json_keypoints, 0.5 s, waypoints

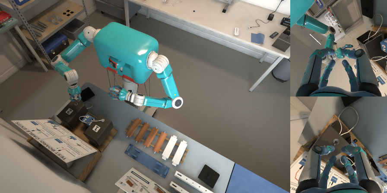R 448 -150 237, 22 -1 -98, 2 100 -1, 27, tips 0 -23 123, 18 0 122, 0 17 123, -18 0 123. L 289 51 285, 15 -99 -7, -18 4 -98, 29, tips 0 21 123, 22 0 123, 0 -21 123, -22 0 123. Base. Camera 773 596 1337, -46 -26 -85, -51 86 2
{"right": {"points": [421.4, -148.9, 354.0, 447.4, -173.6, 237.1, 448.3, -126.9, 236.8], "thumb": [0.0, -22.6, 122.9], "index": [17.9, 0.0, 122.5], "middle": [0.0, 17.5, 122.6], "ring": [-18.0, 0.0, 122.5]}, "left": {"points": [270.8, 169.3, 293.2, 284.5, 51.8, 261.2, 293.5, 50.0, 309.5], "thumb": [0.0, 21.2, 122.7], "index": [21.8, 0.0, 123.1], "middle": [0.0, -21.4, 123.1], "ring": [-22.0, 0.0, 123.3]}, "base": [0.0, 0.0, 0.000]}

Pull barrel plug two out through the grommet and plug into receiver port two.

{"right": {"points": [467.7, -166.4, 368.4, 467.9, -185.3, 248.4, 468.6, -147.2, 248.5], "thumb": [0.0, -19.3, 123.0], "index": [15.0, 0.0, 122.2], "middle": [0.0, 15.2, 121.8], "ring": [-15.1, 0.0, 122.3]}, "left": {"points": [270.8, 169.4, 293.2, 284.4, 52.0, 261.0, 293.5, 50.1, 309.7], "thumb": [0.0, 21.3, 122.6], "index": [22.0, 0.0, 123.2], "middle": [0.0, -22.1, 123.2], "ring": [-22.7, 0.0, 123.2]}}
